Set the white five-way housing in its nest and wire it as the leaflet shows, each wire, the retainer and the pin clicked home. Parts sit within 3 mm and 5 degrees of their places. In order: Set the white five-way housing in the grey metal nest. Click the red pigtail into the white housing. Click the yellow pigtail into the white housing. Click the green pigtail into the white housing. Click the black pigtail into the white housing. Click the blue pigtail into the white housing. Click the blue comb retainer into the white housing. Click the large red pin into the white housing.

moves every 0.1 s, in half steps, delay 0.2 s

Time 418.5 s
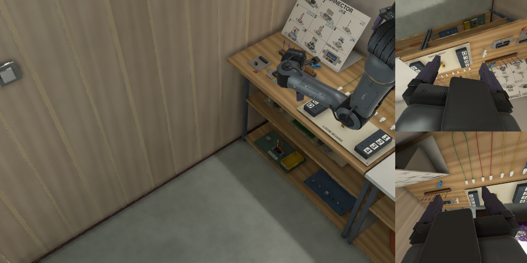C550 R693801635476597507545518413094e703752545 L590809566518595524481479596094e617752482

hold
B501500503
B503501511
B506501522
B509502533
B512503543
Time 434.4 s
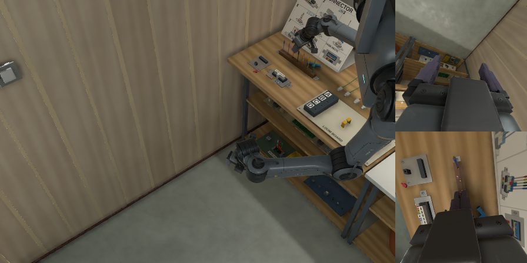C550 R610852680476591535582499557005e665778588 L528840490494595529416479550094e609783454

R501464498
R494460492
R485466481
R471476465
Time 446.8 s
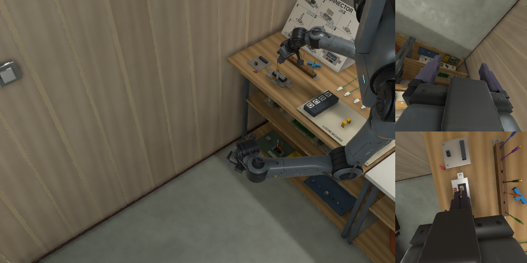C550 R587844651475590534582501557005e667780574 L528840490494595529416479550094e609783453

R500516500
R501500498
R504500495
hold
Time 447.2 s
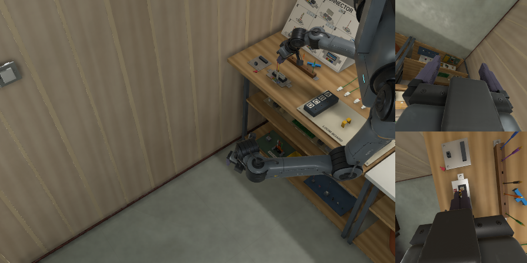C550 R587844651475590535582501558005e667780575 L528840490494595529416479550094e609783453

hold
hold
hold
R502496499
R502492499
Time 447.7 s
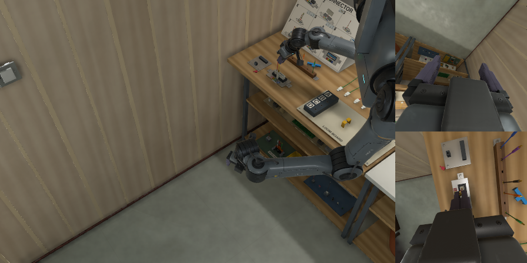C550 R587844651475590535582501557005e667780574 L528840490494595529416479550094e609783454

hold
hold
R500498500501500498500
hold
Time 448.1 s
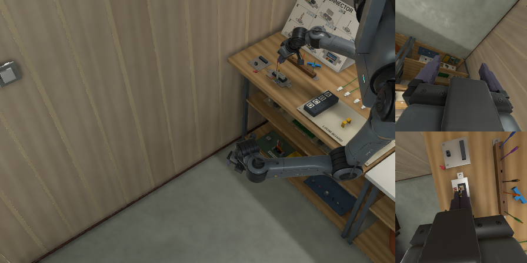C550 R587843651475591534582501557005e667780574 L528840490494595529416479550094e609783453

R500500500
hold
R499502502
R497504503
R497506503
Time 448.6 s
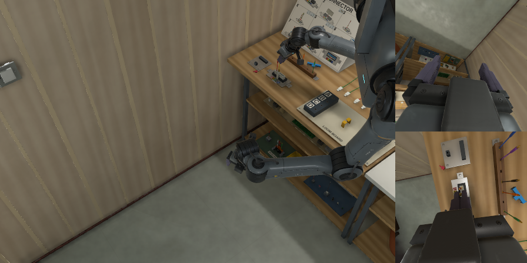C550 R587843651476591535582500557005e667780574 L528840490494595529416479550094e609783453

R499508502
R500510500
R500512500
R500512500
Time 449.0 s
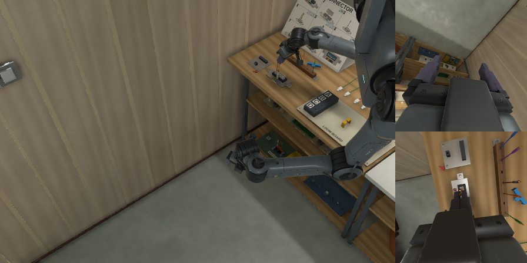C550 R587845652476591535582500557005e667780575 L528840490494595529416479550094e609783453

R502512499
R502516499
R501500498
hold
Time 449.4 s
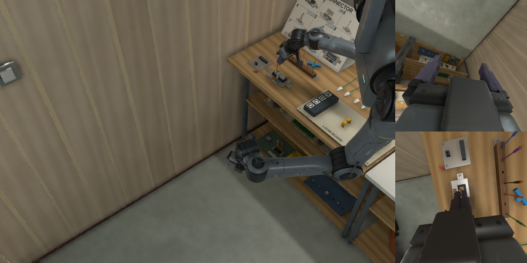C550 R587845652475590535582500557005e667780575 L528840490494595529416479550094e609783453

hold
hold
hold
hold
hold
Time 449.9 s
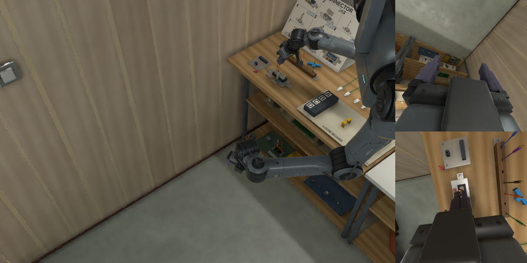C550 R587845652476591535582500557005e667780575 L528840490494595529416479550094e609783454

R502504499498502501500
R502506499
R501510498
R502514499
R503518497
R503520497
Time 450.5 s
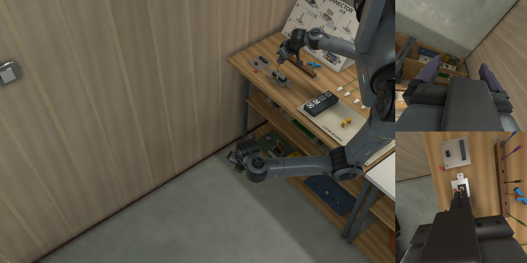C550 R587845652475590534582501557005e667780575 L528840490494595529416479550094e609783453

R501500498
hold
R500502500
R502502501500500500500
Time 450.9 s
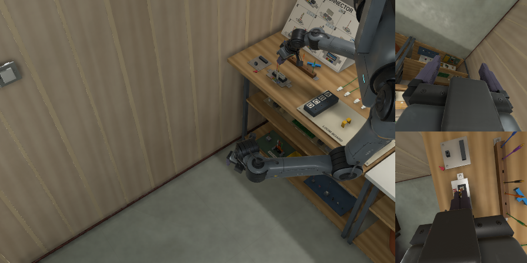C550 R587845652475590535582501557005e667780575 L528840490494595529416479550094e609783453

hold
hold
hold
R503502497
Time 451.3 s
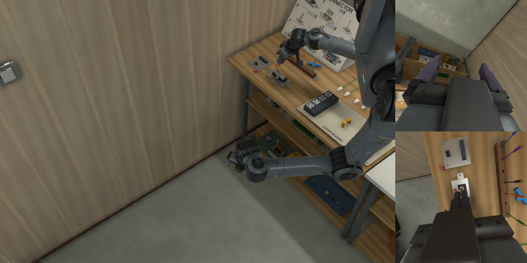C550 R587845652475591534582501557005e667781575 L528840490494595529416479550094e609783454

R505502495501498498500
R506502493
R504502493
R504506495
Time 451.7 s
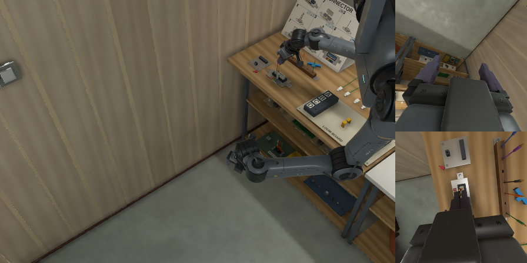C550 R587845651475590535582500558005e668780575 L528840490494595529416479550094e609783454

R504508495
R502508499
R501508498
R500506500
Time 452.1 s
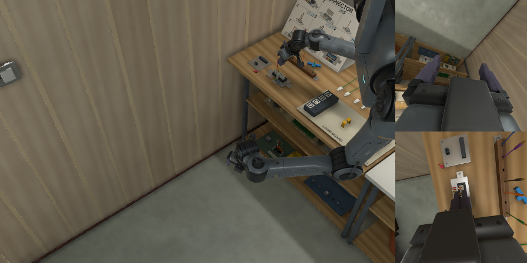C550 R588847650475590535582500558005e668780574 L528840490494595529416479550094e609783454

R500506500
hold
R500502500
hold
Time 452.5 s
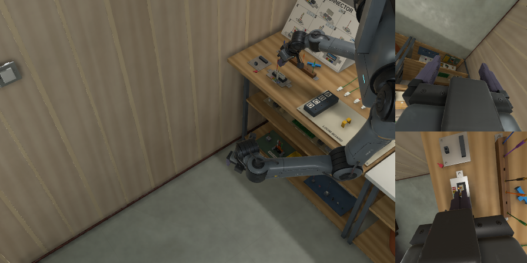C550 R588848650475591534582500558005e668780575 L528840490494595529416479550094e609783454

hold
R499502502
R497504503
R498506501
R500510500498500499500
R501514498
R501516496
